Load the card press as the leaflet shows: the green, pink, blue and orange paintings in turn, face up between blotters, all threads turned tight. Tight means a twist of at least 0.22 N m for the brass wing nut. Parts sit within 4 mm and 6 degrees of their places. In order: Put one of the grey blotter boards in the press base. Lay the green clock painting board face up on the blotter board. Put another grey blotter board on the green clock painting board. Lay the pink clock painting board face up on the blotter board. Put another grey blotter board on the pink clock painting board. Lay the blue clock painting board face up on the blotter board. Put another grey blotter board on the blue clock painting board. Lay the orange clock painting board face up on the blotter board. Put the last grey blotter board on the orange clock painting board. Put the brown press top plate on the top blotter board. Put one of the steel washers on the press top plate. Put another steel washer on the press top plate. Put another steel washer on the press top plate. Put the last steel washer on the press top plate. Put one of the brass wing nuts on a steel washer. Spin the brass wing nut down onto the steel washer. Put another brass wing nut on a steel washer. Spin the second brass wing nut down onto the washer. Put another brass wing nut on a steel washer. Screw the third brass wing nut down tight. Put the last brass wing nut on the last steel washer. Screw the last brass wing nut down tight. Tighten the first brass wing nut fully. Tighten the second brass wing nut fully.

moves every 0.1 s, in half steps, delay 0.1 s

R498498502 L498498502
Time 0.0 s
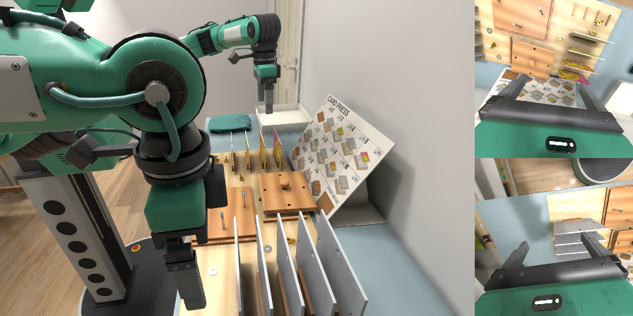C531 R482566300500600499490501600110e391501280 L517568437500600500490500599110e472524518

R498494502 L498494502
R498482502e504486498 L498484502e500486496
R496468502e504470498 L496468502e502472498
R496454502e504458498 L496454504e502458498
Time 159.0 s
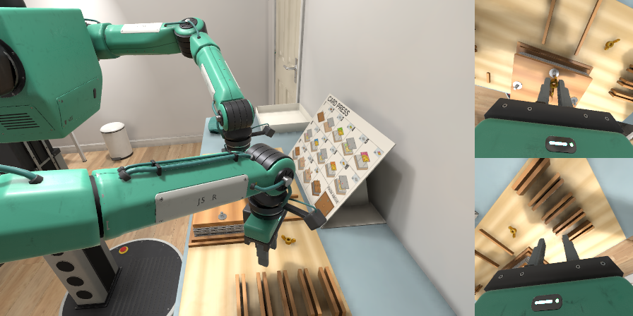C531 R507613334500600500452500412036e429535288 L495611394500600501518500402016e461518472

hold
hold
L500504502
L502512502
L502518504
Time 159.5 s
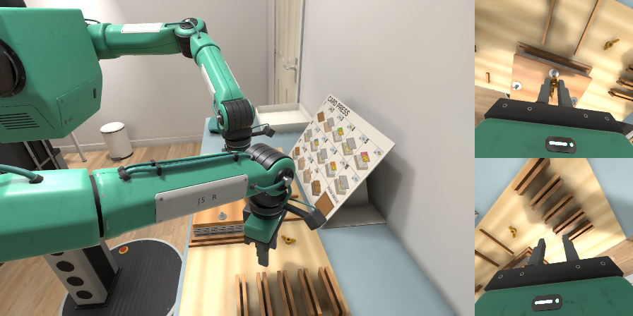C531 R507613334500600500452500412036e429535288 L495612394500600500517500402016e461519472

L502520504
L502516504
L500510502
L498508502
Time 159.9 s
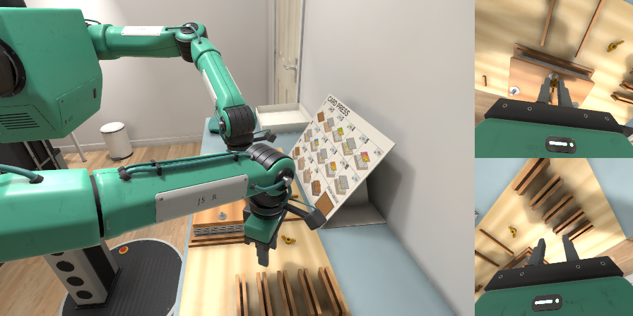C531 R507613334500600500452500412036e429535288 L496616394500600500518500402016e461521471

L496508502
hold
L498500502
hold
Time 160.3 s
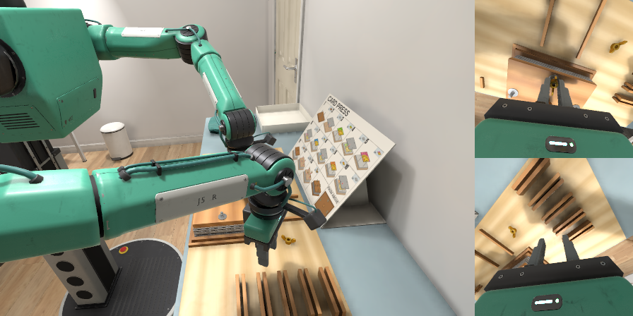C531 R507613334500600500452500412036e429535288 L496618394500600500518500402016e461522471

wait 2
L498502502
L498506502
L498508502
L498506502
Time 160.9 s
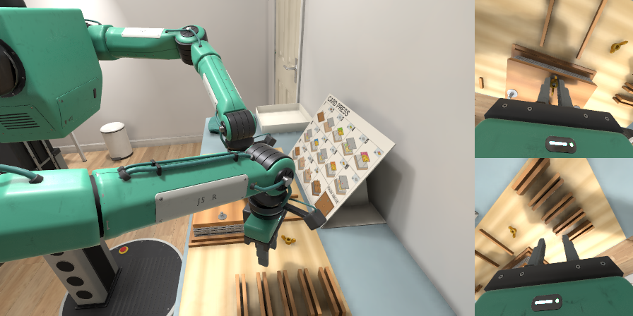C531 R507613334500600500452500412036e429535288 L496619394500600500518500402016e460523471

L498504502
L498500502500500500526
hold
hold
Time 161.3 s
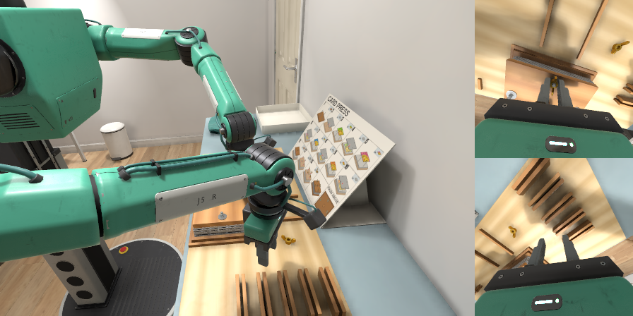C531 R507613334500600500452500412036e429535288 L496620394500600500518500402029e460524470

hold
L500496502
L521488494
L542480484
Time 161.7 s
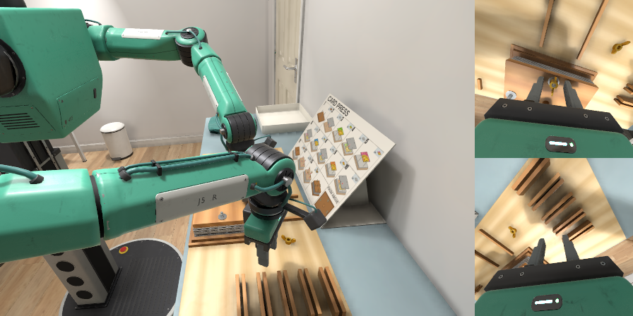C531 R507613334500600500452500412036e429535288 L497620394500600500517500402042e460524469

R498498500 L537484469
L520494462
L492498457
L470498461
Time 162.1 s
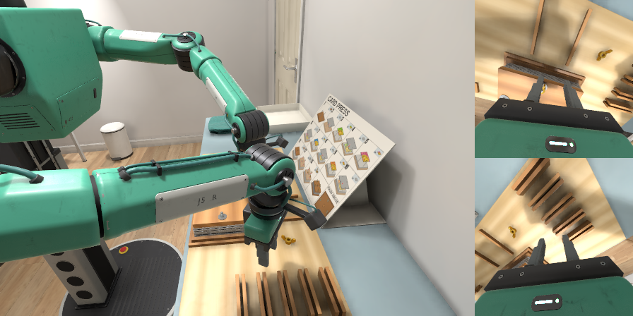C531 R507613333500600500452500412036e429535288 L503618388500600501518501402042e457527460

L452498475
L442498494
L446498515
L463496535e511478537
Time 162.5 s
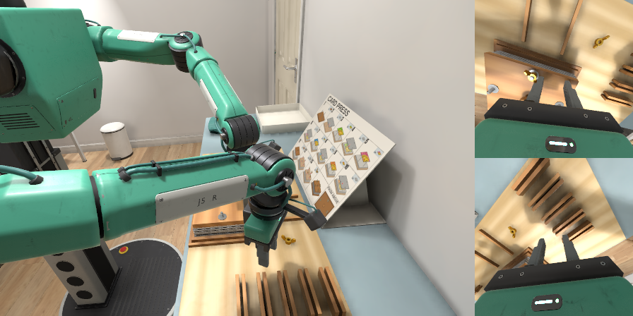C531 R507613333500600500452500412036e429535288 L495618383500600501517500402042e458526460

L487498547e511486537
L509498549e509498531
L534500539e502508518
L550498523
